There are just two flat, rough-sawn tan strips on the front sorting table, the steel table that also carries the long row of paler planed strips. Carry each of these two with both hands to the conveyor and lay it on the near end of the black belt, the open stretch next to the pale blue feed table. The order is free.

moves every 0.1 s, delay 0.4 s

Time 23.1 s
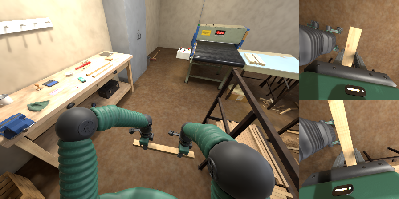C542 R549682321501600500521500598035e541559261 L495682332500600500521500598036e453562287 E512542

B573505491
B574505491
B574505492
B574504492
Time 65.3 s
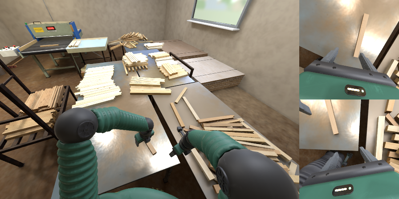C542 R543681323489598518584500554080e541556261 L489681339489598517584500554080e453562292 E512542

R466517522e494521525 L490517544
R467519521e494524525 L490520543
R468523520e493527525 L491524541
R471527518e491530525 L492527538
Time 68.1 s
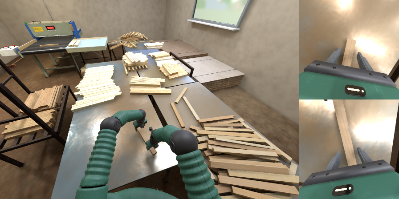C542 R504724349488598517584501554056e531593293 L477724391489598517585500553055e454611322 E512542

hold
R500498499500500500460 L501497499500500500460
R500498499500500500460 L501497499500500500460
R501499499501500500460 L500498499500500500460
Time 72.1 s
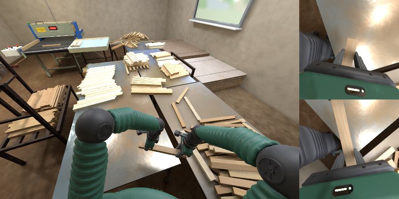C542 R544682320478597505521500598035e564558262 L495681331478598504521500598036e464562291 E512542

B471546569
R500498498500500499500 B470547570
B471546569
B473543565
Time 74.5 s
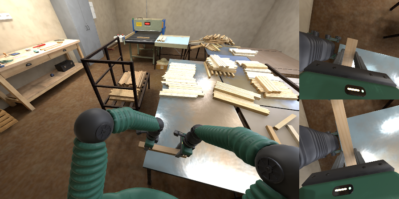C542 R544681321479598504521500598035e567558262 L495681331479598505521500598036e467562290 E512542

B502568504
B502566503
B502564503
B502561504
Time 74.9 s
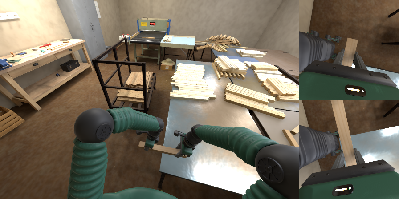C542 R545681321479598504521500598035e568558262 L496681331480598504521500598036e468562289 E512542

B502556503
B502551502
B501546503
B501540503
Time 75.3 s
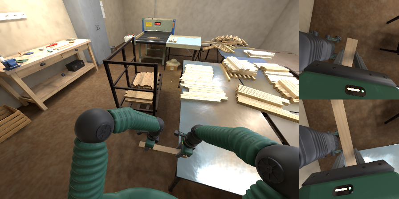C542 R545681320479598504521500598035e568558262 L496681331480598504521500598036e468562289 E512542

B501533502
B501526501
B501519501
B501511500
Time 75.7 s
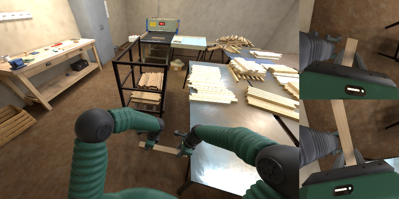C542 R546681320479598504521500598035e568558262 L497681331480598504521500598036e468562289 E512542

hold
B501502501
B504505501
B507509501
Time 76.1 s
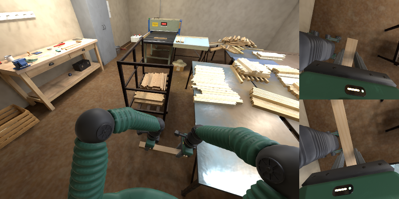C542 R546681320479598504521500598035e567558262 L497681331480598504521500598036e467562290 E512542

B509513502
B511517502
B514521502
B516523503
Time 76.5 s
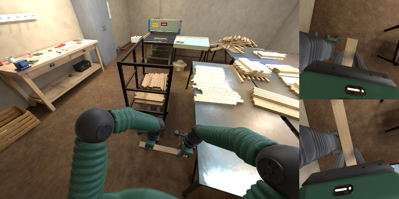C542 R544681321479598505521500598035e564558263 L495681331479598505521500598036e464562291 E512542

B518526504
B521530504
B524533505
B525536505
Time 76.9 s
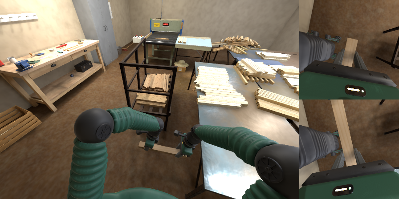C542 R544681321479598504521500598035e565558262 L495681331480598505521500598036e465562290 E512542

B527539505
B529542506
B531544506
B533547506
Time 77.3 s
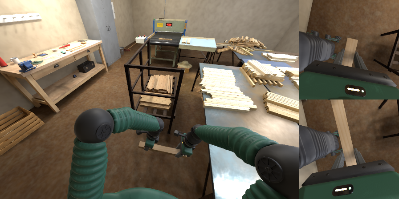C542 R544681321479598504521500598035e565558262 L495681331479598505521500598036e465562289 E512542

B534549507
B535551508
B537553508
B538555507
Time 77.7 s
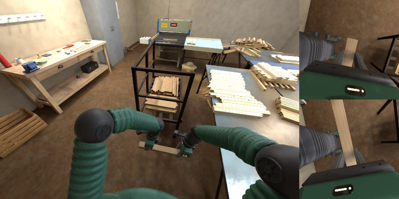C542 R544681321479598504521500598035e564558263 L495681331480598505521500598036e464562291 E512542

B539556507
B539557508
B540558508
B541559508
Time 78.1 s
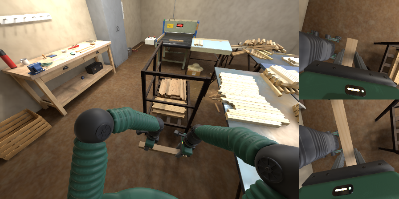C542 R544681321479598504521500598035e566558260 L495681331480598505521500598036e466562288 E512542

B541560508
B541560509
B542560509
B542560508
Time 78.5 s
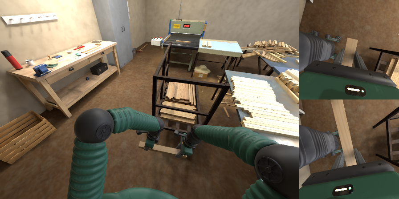C542 R545681321479598504521500598035e567558260 L496681331480598505521500598036e467562288 E512542

B541560508
B541559508
B540558508
B539557508
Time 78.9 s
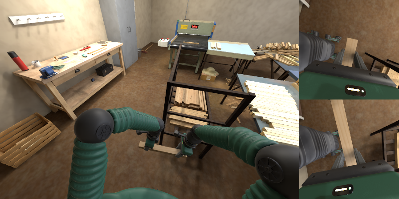C542 R545681321479598504521500598035e567558260 L496681331480598504521500598036e467562287 E512542

B539556508
B538555508
B537553507
B536551507
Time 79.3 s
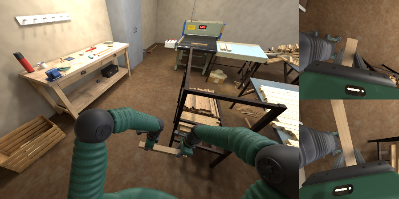C542 R545681320479598504521500598035e567558260 L496681331480598504521500598036e467562287 E512542

B534549507
B532547506
B531545506
B529542506
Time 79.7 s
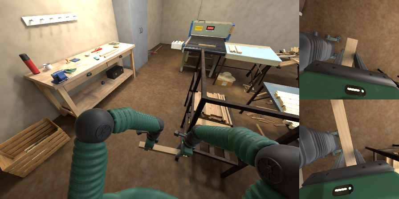C542 R545681320480598504521500598035e567558260 L496681331480598504521500598036e467562287 E512542

B527539506
B525536505
B523533504
B521530504
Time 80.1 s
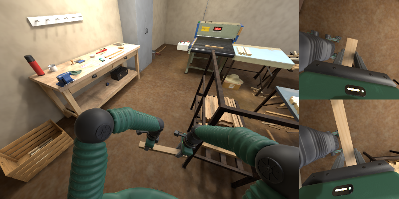C542 R545681320480598504521500598035e565558263 L496681331480598504521500598036e465562290 E512542

B519527504
B517523503
B514520503
B511517503
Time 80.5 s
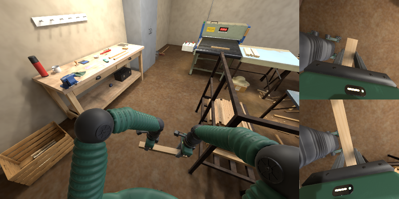C542 R545681320480598504521500598035e566558261 L496681331480598504521500598036e467562288 E512542

B509513502
B507509501
B504506500
hold
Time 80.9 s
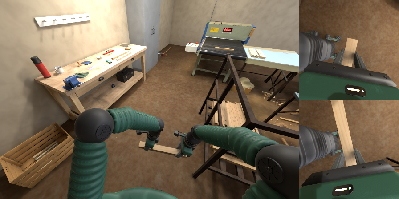C542 R545681320480598504521500598035e566558261 L496681330480598504521500598036e466562289 E512542

B502500500
B505500500
B508501499
B511501499
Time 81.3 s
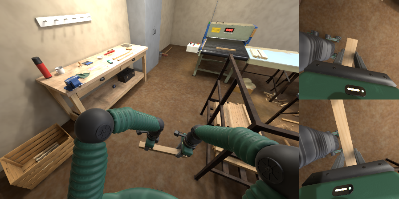C542 R545681320480598504521500598035e565558262 L496681330480598504521500598036e465562289 E512542

B515501498
B519501498
B522501498
B525502497
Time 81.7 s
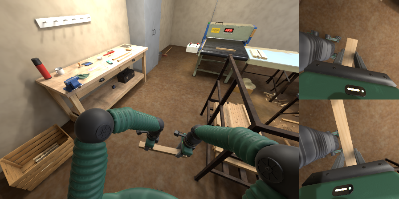C542 R545681321479598504521500598035e564558263 L496681331480598505521500598036e464562290 E512542

B528502496
B531502496
B535502496
B538503496
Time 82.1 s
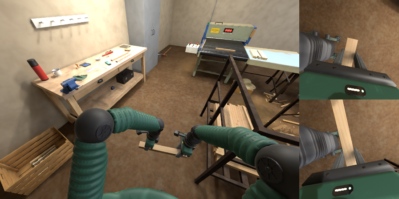C542 R545681321479598504521500598035e564558262 L496681331480598505521500598036e464562289 E512542

B540503496
B543503495
B546503494
B549503494
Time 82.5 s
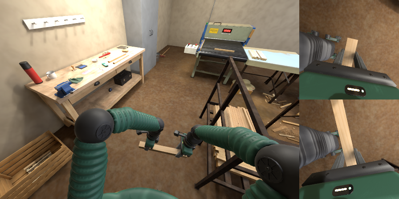C542 R545681321479598504521500598035e564558262 L496681331480598505521500598036e464562289 E512542

B551504494
B553504494
B556504494
B558504493
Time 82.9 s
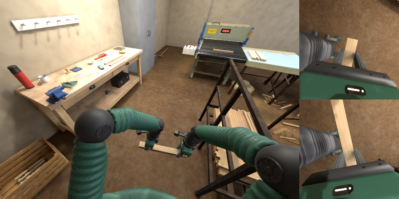C542 R545681321479598504521500598035e564558261 L496681331480598505521500598036e464562288 E512542

B560504493
B562504493
B564504493
B566504492
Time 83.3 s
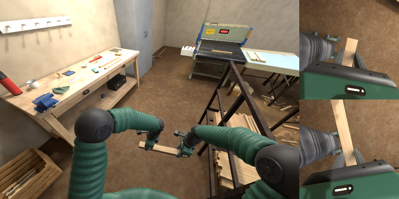C542 R545681321479598504521500598035e564558260 L496681331480598505521500598036e464562287 E512542

B567505492
B568505492
B570505492
B571505492
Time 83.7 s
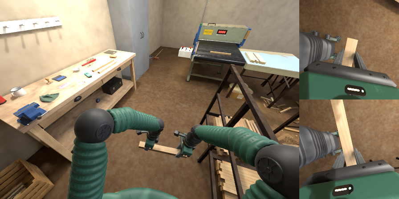C542 R545681321479598504521500598035e564558260 L496681331480598504521500598036e464562287 E512542

B571504492
B572504492
B573505491
B574505491
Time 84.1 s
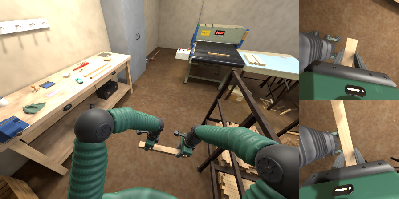C542 R545681321479598504521500598035e564558259 L496681331480598505521500598036e464562286 E512542

B574505492
B574505492
B574505491
B574505491
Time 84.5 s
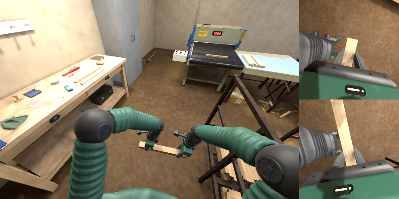C542 R545681321479598504521500598035e564558259 L496681331480598504521500598036e464562286 E512542

B573505492
B573505492
B572505491
B571505491
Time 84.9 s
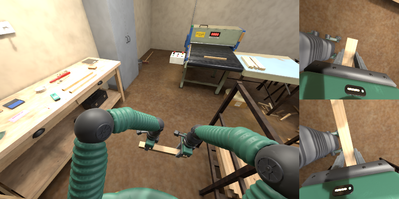C542 R545681320480598504521500598035e565558263 L496681331480598504521500598036e465562290 E512542

B570504492
B570504492
B568505492
B566505493
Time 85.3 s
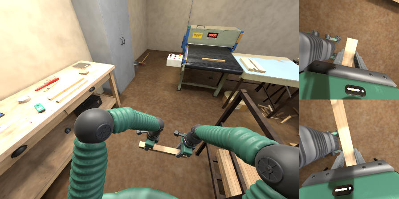C542 R545681320479598504521500598035e564558259 L496681331480598504521500598036e464562286 E512542

B565504493
B564504493
B562504493
B559504493
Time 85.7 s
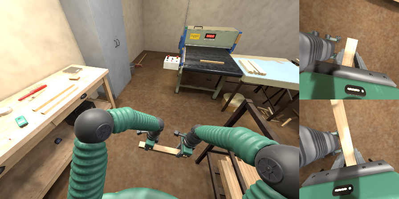C542 R545681320479598504521500598035e563558259 L496681331480598504521500598036e463562286 E512542

B557504493
B555504493
B553504494
B551504494
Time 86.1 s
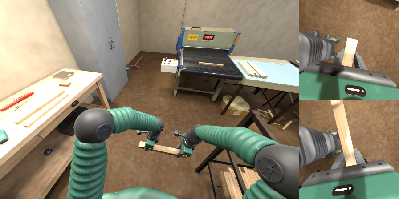C542 R545681320479598504521500598035e564558259 L496681331480598504521500598036e464562286 E512542

B548503494
B545503495
B542503496
B540503495
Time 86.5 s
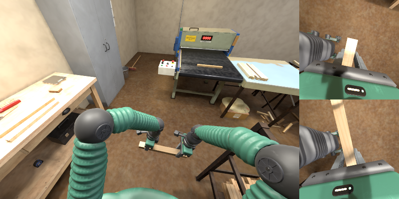C542 R545681320479598504521500598035e564558260 L496681331480598504521500598036e464562287 E512542

B537502495
B533502496
B530502497
B528502497
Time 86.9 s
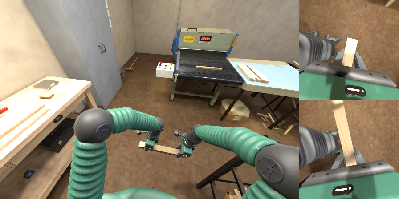C542 R545681320479598504521500598035e564558260 L496681331480598504521500598036e464562288 E512542

B524502497
B521502498
B518501498
B514501498
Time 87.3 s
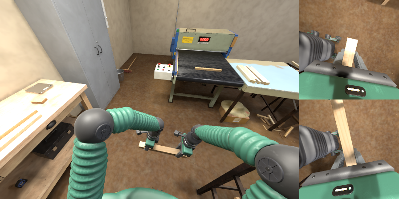C542 R545681320479598504521500598035e564558262 L496681330480598504521500598036e464562290 E512542

B510501499
B507501499
B504500499
hold
